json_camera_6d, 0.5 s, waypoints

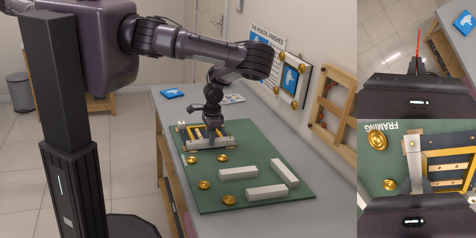R 129 87 1274, -1 88 47, -20 -46 86, 29. L -371 -266 1604, 15 62 77, 92 19 -34, 3. Base. Camera 725, 1 -88 -47
{"right": {"position": [0.129, 0.087, 1.274], "rotation": [-0.980, 0.088, -0.179, -0.199, -0.464, 0.863], "gripper": 0.029}, "left": {"position": [-0.371, -0.266, 1.604], "rotation": [0.356, -0.763, 0.539, 0.922, 0.192, -0.337], "gripper": 0.003}, "base": [0.000, 0.000, 0.000]}

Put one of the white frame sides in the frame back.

{"right": {"position": [0.129, 0.087, 1.274], "rotation": [-0.980, 0.088, -0.179, -0.199, -0.464, 0.863], "gripper": 0.040}, "left": {"position": [-0.371, -0.266, 1.604], "rotation": [0.356, -0.763, 0.539, 0.922, 0.192, -0.337], "gripper": 0.000}, "base": [0.000, 0.000, 0.000]}
